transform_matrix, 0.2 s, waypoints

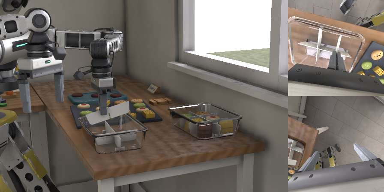R 360 -355 1000, 1 0 -100, -28 -96 0, 110. L 390 7 882, -1 0 -100, -57 82 0, 2. Base. Camera 884 -1376 1268, -24 94 -22, 97 24 -3
right matrix: 0.959 -0.283 0.006 0.360 -0.283 -0.959 -0.001 -0.355 0.006 -0.001 -1.000 1.000; gripper: 0.110
left matrix: -0.822 -0.569 -0.005 0.390 -0.569 0.822 0.001 0.007 0.004 0.003 -1.000 0.882; gripper: 0.002
base: 0.000 0.000 0.000

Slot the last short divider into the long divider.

right matrix: 0.962 -0.272 0.002 0.360 -0.272 -0.962 0.005 -0.355 0.000 -0.006 -1.000 1.000
left matrix: -0.818 -0.565 -0.109 0.392 -0.561 0.825 -0.070 0.009 0.130 0.004 -0.992 0.876; gripper: 0.004
base: 0.000 0.001 0.000
